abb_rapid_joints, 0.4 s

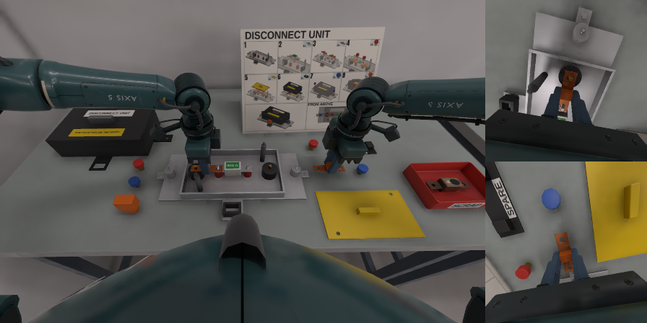R joints 101 49 -118 104 -87 69 -38, 452 -239 31, 0 1 -100, -100 -1 0, 21. L joints 95 29 -108 101 -88 75 -18, 443 96 42, 0 1 -100, 100 1 0, 21. Torso joints 402. Base. Head 0 50. Camera 106 0 459, 64 0 -77, 0 -100 0
T_ROB_R: MoveAbsJ [101.4,49.0,-118.3,103.8,-86.9,68.8,-38.0], vmax, fine, tool0;
T_ROB_R: g_MoveTo 21.1;
T_ROB_L: MoveAbsJ [95.4,28.7,-107.8,100.7,-88.1,74.5,-18.2], vmax, fine, tool0;
T_ROB_L: g_MoveTo 20.8;
Set_torso [401.5];
Set_base [0.0,0.0,0.0];
Set_head [-0.1,50.0];

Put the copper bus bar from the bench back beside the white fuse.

T_ROB_R: g_MoveTo 12.2;
T_ROB_L: MoveAbsJ [95.2,28.9,-107.9,100.8,-88.3,74.3,-18.2], vmax, fine, tool0;
T_ROB_L: g_MoveTo 35.8;
Set_base [0.0,0.1,0.0];
